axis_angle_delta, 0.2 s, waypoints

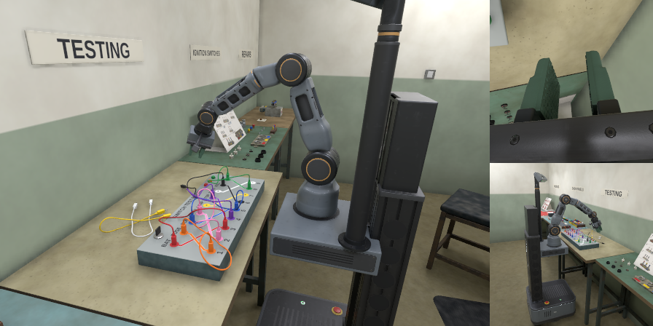R 546 -72 166, 42 -22 -88, 85 44 30, 29. Base. Camera 35 958 532, 27 -90 -34, -96 -29 2

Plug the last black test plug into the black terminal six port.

position: 1.5 0.1 -0.8; rotation: -0.62 0.00 0.78 8.9
base: 0.0 0.0 0.0
